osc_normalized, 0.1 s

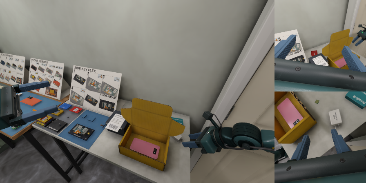R 404 -233 110, 42 45 -79, 66 -75 -7, 51. L 399 280 364, 62 -78 -7, -77 -59 -25, 110. Base. Camera 118 0 568, 83 0 -56, 0 -100 0

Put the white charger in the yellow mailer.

[0.120, -0.061, -0.029, 0.024, -0.062, -0.014, 0.07, 0.000, 0.000, 0.000, 0.000, 0.000, 0.000, -1.00, 0.000, 0.000, 0.000]
